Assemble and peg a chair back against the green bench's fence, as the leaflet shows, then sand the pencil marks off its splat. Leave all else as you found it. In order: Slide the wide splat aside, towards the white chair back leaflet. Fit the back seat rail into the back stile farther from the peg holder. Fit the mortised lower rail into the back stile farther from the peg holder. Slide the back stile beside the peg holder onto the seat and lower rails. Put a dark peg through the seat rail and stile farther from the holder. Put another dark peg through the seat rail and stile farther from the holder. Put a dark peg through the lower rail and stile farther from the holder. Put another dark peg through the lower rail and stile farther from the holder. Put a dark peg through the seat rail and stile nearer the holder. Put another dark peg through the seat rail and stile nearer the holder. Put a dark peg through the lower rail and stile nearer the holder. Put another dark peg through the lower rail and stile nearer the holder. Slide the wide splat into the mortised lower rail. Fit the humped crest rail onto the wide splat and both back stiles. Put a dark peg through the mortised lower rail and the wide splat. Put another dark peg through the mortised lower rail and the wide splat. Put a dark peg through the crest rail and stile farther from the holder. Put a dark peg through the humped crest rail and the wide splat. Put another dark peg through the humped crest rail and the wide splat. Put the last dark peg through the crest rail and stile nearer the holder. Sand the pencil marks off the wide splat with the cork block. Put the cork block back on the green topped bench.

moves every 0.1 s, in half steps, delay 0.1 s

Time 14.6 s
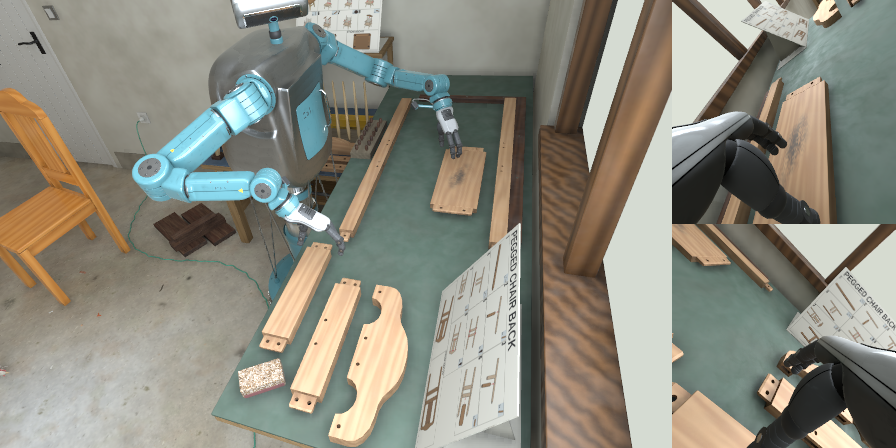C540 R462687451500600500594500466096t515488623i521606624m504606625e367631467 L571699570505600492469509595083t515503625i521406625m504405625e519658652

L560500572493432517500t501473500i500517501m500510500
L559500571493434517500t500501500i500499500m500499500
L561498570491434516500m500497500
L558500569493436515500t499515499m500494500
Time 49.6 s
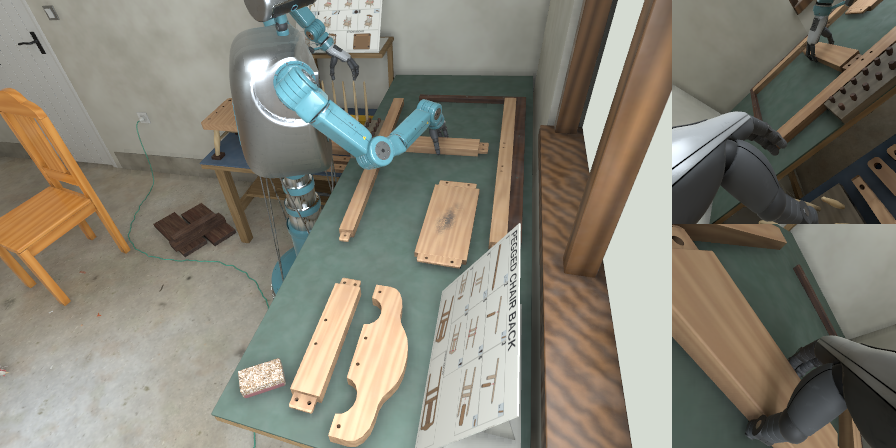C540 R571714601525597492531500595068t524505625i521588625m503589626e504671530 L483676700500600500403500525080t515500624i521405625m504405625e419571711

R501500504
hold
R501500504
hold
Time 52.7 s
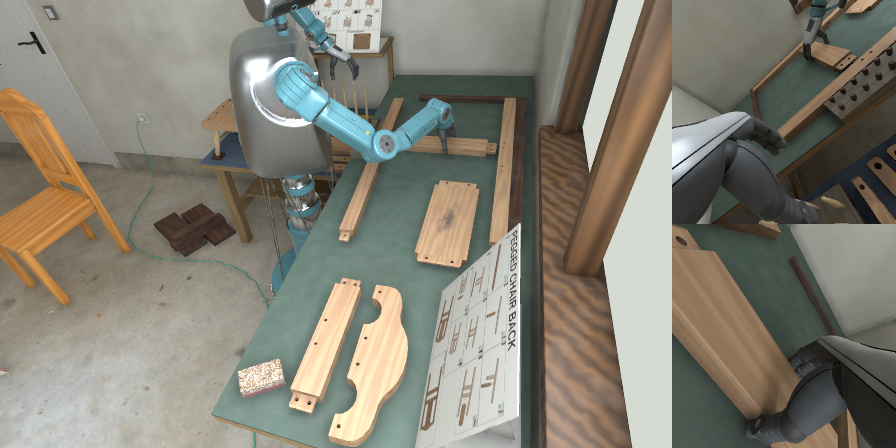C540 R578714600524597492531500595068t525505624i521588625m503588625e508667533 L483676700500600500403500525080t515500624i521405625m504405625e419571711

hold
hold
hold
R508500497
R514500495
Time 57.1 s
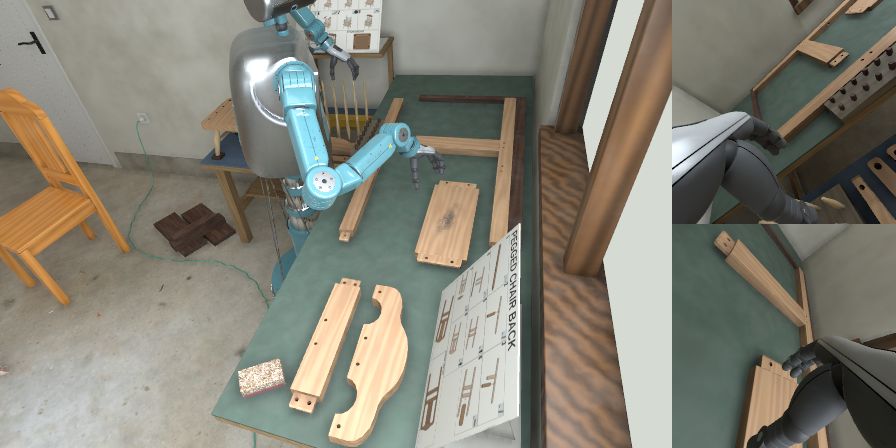C540 R543696524517597481577499564089t516495624i521598625m504599626e464653469 L483676700500600500403500525080t515500624i521405625m504405625e419571712

R435502389498526501500e371498507
R431502384498526501500e371500522
R429502384498528501500
R429502384498528501500
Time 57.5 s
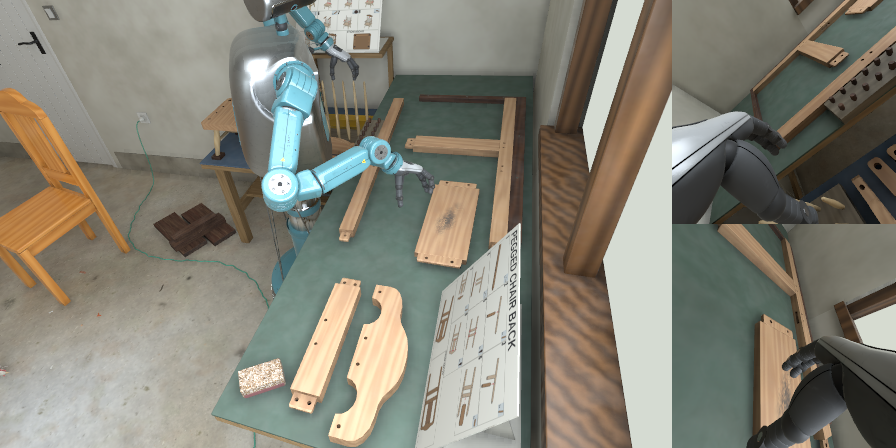C540 R529696501513597478587499549089t516495624i521598625m504599626e437652470 L483676700500600500403500525080t515500624i521405625m504405625e419571712

R431500384498528501500e405488539
R431500384498528501500e423520561
R430502386498526501500e437528564
R430504386498526501500e455528558
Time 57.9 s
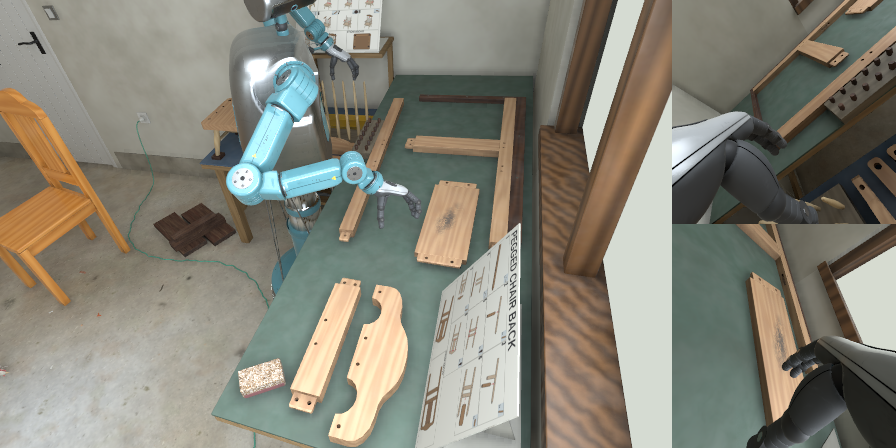C540 R514696477509597476595499531089t516495624i521598625m504599626e416651479 L483676700500600500403500525080t515500624i521405625m504405625e419571712

R430502386500528503500e464512540
R431500387498528501500e477504526
R431502387498526501500e489512522
R432502389500526500500e496510512
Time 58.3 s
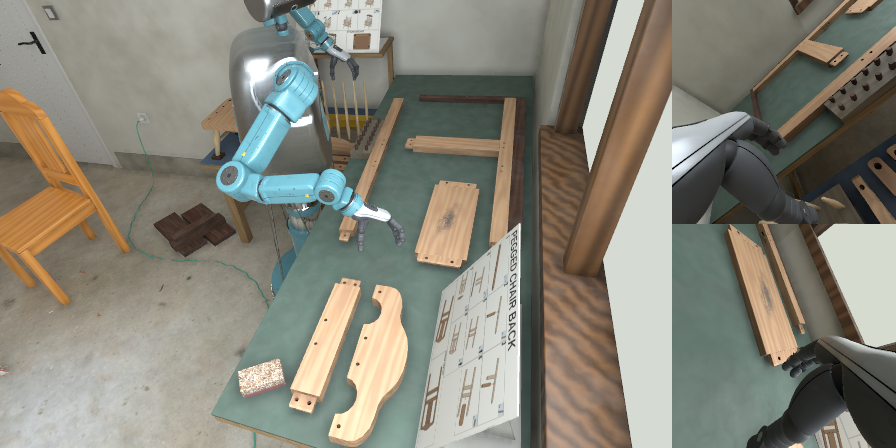C540 R499696453503597474599500512089t516495624i521598625m504599626e408654488 L483676700500600500403500525080t515500624i521405625m504405625e419571712

R432500389500526500500e499498498
R431500387498528501500
R431500387498528501500
R431500387498526501500
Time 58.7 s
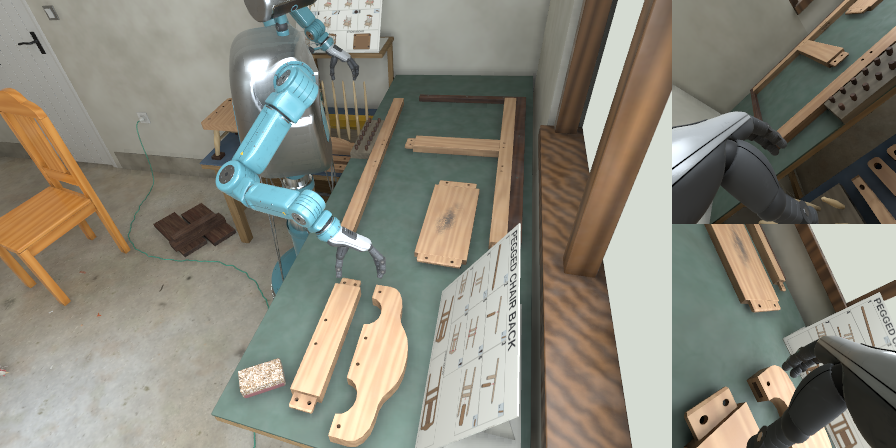C540 R484696429498597475600500492089t516495624i521598625m504599626e408655488 L483676700500600500403500525080t515500624i521405625m504405625e419571711

R433500391498526501500
R437500393498526501500
R449510413498520501500
R466528441498514501500
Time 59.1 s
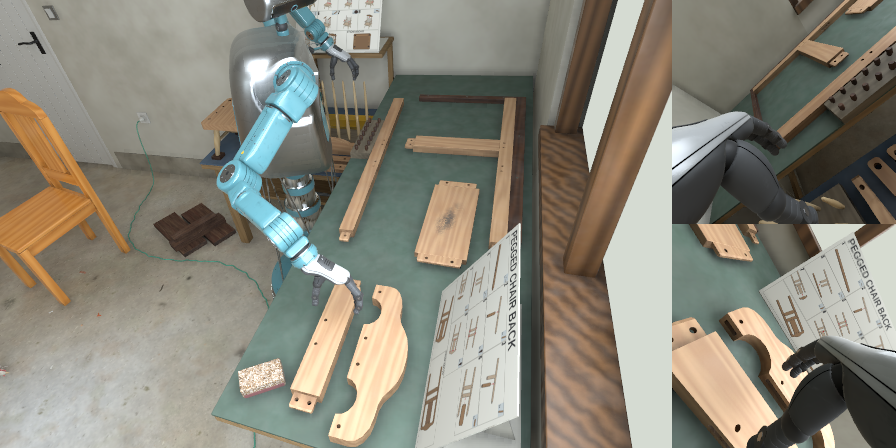C540 R469696406494597476596500474089t516495624i521598625m504599626e412651482 L483676700500600500403500525080t515500624i521405625m504405625e419571711

R483528468498508501500
R494514487
hold
hold
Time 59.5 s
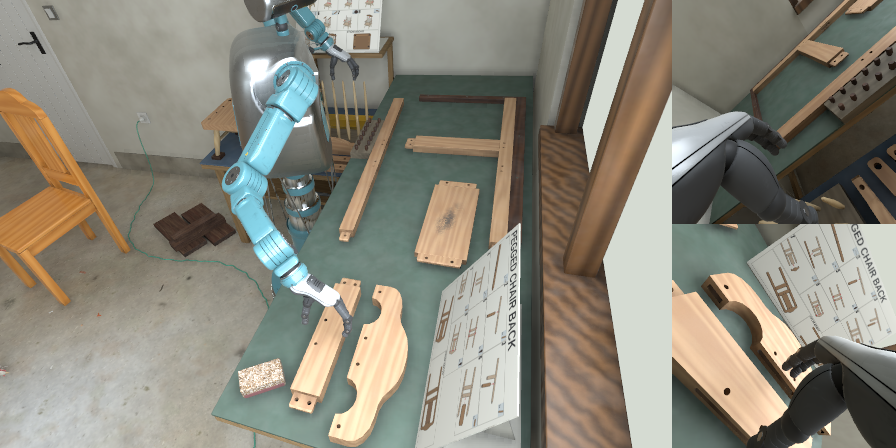C540 R464700397492597476595500467089t516495624i521598625m504599626e416651479 L483676700500600500403500525080t515500624i521405625m504405625e419571711

R501524502
R500544500
R500548500500502500500
R500542500
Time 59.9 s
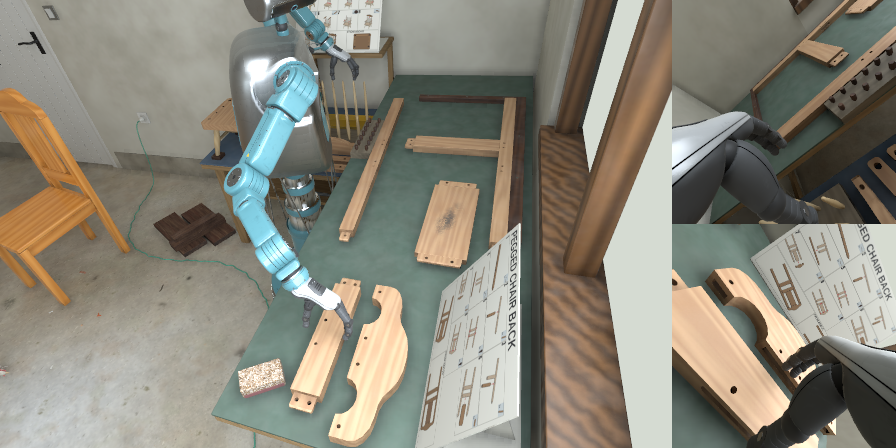C540 R463705397491597476595500467089t516495624i521598625m504599626e417653479 L483676700500600500403500525080t515500624i521405625m504405625e419571711

R500538500
R500534500
R500520500
hold
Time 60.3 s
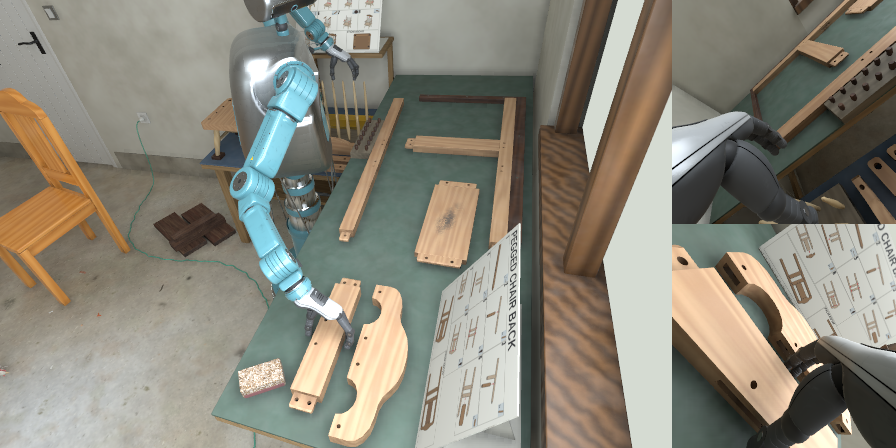C540 R463713397491597476594500467089t516495624i521598625m504599626e419656480 L483676700500600500403500525080t515500624i521405625m504405625e419571711

hold
Rt499503500i500498500m500498500
Rt499509500i500492500m500492500
Rt499512500i500489500m500488500
Rt500512500i500489500m500488500
